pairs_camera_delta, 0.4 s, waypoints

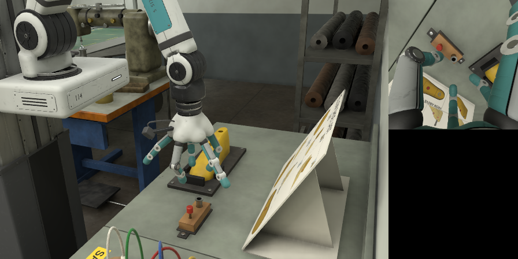R -3 97 911, 5 92 40, 55 -36 75, 68, tips 0 -42 146, 112 -36 129, 25 34 147, -25 34 146, -111 -36 131. Camera 568, -4 -92 -38

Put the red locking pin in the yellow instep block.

position x=-9 y=+45 z=-27 rotation rx=-0.8 ry=-8.1 rz=-2.6 grip=+1 index index_x=-1 index_y=+0 index_z=+0 middle middle_x=+0 middle_y=+0 middle_z=+0 ring ring_x=+0 ring_y=+0 ring_z=+0 little little_x=-2 little_y=-1 little_z=-2
